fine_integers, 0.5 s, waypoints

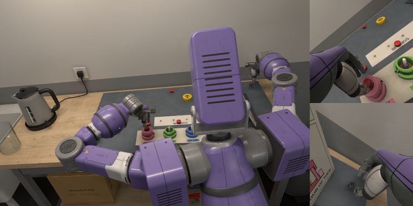R 691 -502 68, 0 -1 -100, 94 -35 0, 24, tips 15 27 124, 24 66 126, 6 66 125, -10 40 66. L 494 179 102, 0 0 -100, -95 31 0, 28, tips 15 -25 125, 24 -68 125, 6 -68 126, -10 -40 66. Base. Camera -369 233 855, 80 -10 -59, -22 -97 -12
69109,-50214,6836,25728,17948,-51,2445,1510,2703,12439,2369,6646,12566,643,6649,12526,-1003,4048,6567,49435,17937,10206,18409,-25437,-27,2804,1466,-2509,12453,2361,-6801,12517,615,-6825,12560,-995,-4018,6551,0,0,0

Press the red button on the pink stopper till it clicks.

69127,-50228,6811,25731,17950,-55,2481,1510,2656,12441,2366,6650,12564,640,6676,12524,-1005,4039,6513,51380,17278,9915,18411,-25426,-47,2792,1485,-2480,12453,2359,-6809,12516,612,-6833,12557,-994,-4026,6585,8,-10,1
